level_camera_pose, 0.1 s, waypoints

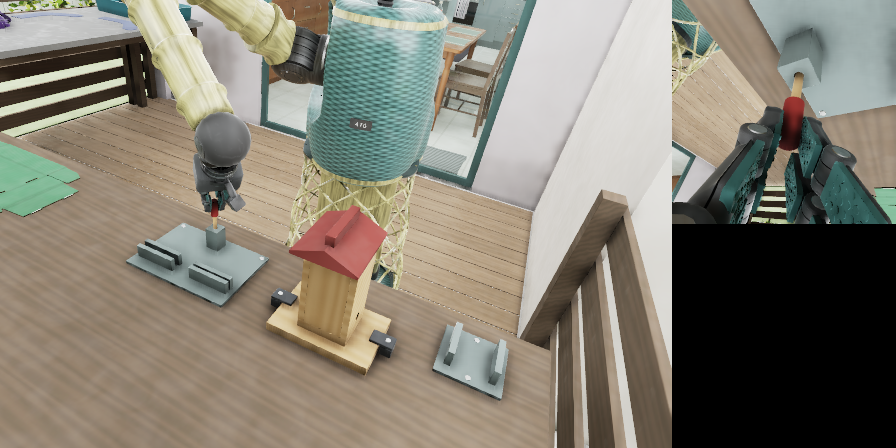R -198 480 756, -23 82 53, -92 0 -39, 14. Camera 1413, 7 56 82, 99 -12 0
R450620439477582553408500461014

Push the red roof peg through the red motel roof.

R450616439478582552408500461000
